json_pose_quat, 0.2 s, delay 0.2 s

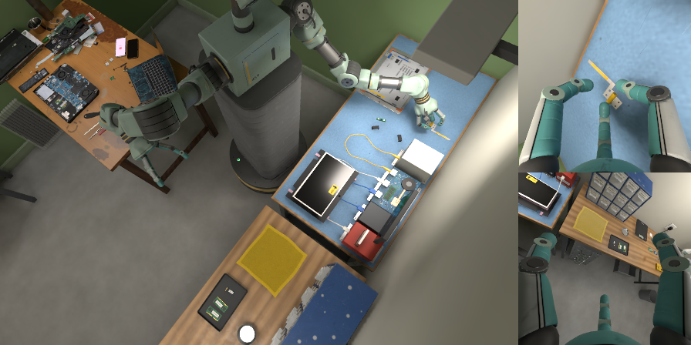R 204 -514 452, 78 4 -63, 11 -99 8, 142, tips 0 -82 147, 71 41 147, -71 41 147. L 642 527 58, 64 15 -75, -17 -93 -33, 39, tips 0 28 146, 24 -14 146, -24 -14 146. Base. Camera 723 -403 1379, -31 12 -94, 64 76 -11
{"right": {"position": [0.204, -0.514, 0.452], "rotation": [0.010, 0.900, 0.068, 0.431], "gripper": 0.142, "thumb": [0.000, -0.082, 0.147], "index": [0.071, 0.041, 0.147], "middle": [-0.071, 0.041, 0.147]}, "left": {"position": [0.642, 0.527, 0.058], "rotation": [0.130, -0.927, 0.135, -0.325], "gripper": 0.039, "thumb": [0.000, 0.028, 0.146], "index": [0.024, -0.014, 0.146], "middle": [-0.024, -0.014, 0.146]}, "base": [0.000, 0.000, 0.000]}

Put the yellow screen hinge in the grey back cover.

{"left": {"position": [0.646, 0.551, 0.030], "rotation": [0.127, -0.926, 0.144, -0.326], "gripper": 0.040, "index": [0.025, -0.014, 0.146]}}
